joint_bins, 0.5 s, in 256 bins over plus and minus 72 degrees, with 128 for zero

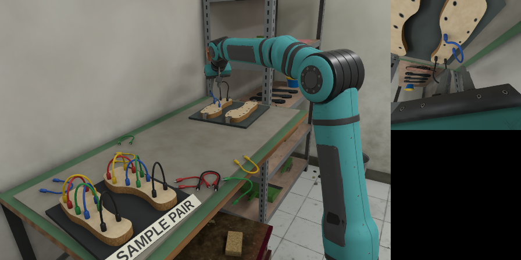R joints 30 11 83 -10 52 17, 766 -447 144, 42 -41 -81, 69 72 -1, 24. Camera 47 670 490, 56 -73 -39, -81 -58 -6

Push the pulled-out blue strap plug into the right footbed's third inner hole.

141 130 126 177 139 42 55
